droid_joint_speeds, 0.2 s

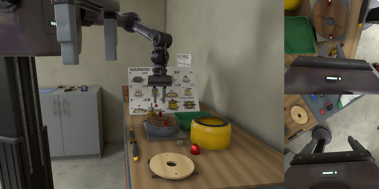R joints -22 135 25 119 -64 33 145, 422 -292 369, 0 0 -100, 0 -100 0, 110. L joints 88 71 -111 111 -68 -9 55, 393 331 142, 0 0 -100, -96 -29 0, 30. Torso joints 902. Base. Camera 592 -578 374, -29 93 -21, 95 30 -1

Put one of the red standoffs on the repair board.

[0.00, 0.00, 0.00, 0.01, 0.00, 0.00, 0.00, 0.00, -0.17, -0.30, 0.03, -0.20, 0.12, -0.04, 0.55, 0.73, 0.000, 0.000, 0.000, 0.00]
